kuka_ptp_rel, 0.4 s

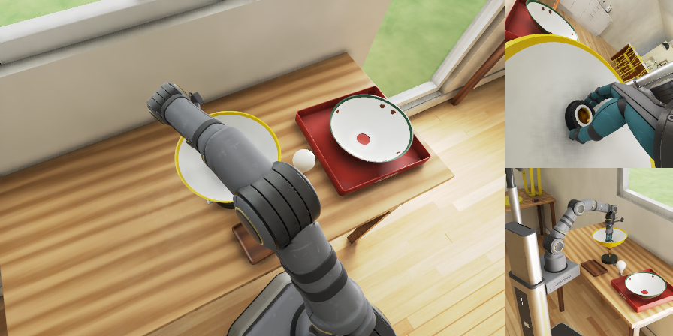R joints 5 40 -3 74 -17 98 151, 457 -112 150, 0 0 -100, -91 -41 0, 53, tips 13 6 105, 20 71 106, 6 72 106. Torso joints 534. Base. Camera 180 107 797, 32 -34 -88, -71 -70 1

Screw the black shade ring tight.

PTP_REL {A1 -1.27, A2 -14.37, A3 4.68, A4 22.61, A5 -18.73, A6 -22.69, A7 -24.17}
GRIP(65.7)
SET_thumb({thumb_x 0.0, thumb_y -5.0, thumb_z -0.1})
SET_index({index_x 0.0, index_y 6.2, index_z 0.0})
SET_middle({middle_x 0.0, middle_y 4.7, middle_z 0.0})
